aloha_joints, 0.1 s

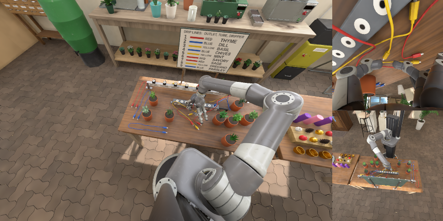R joints 12 73 60 94 151 -82 15, 479 270 42, -34 -2 -94, -28 -95 13, 24, tips 0 -25 158, 30 125 157, 0 22 160, -30 123 159. Torso joints 746. Base. Head 35 61. Camera -6 194 857, 40 28 -87, 57 -82 0
[0.209, 1.277, 1.053, 1.637, 2.633, -1.434, 0.264, 0.15, 0.000, -0.025, 0.158, 0.030, 0.125, 0.157, 0.000, 0.022, 0.160, -0.030, 0.123, 0.159, 0.746, 0.000, 0.000, 0.000, 0.612, 1.061]

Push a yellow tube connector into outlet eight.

[0.204, 1.289, 1.046, 1.632, 2.620, -1.426, 0.258, 0.15, 0.000, -0.025, 0.158, 0.030, 0.125, 0.157, 0.000, 0.022, 0.160, -0.030, 0.126, 0.155, 0.746, 0.000, 0.000, 0.000, 0.612, 1.061]
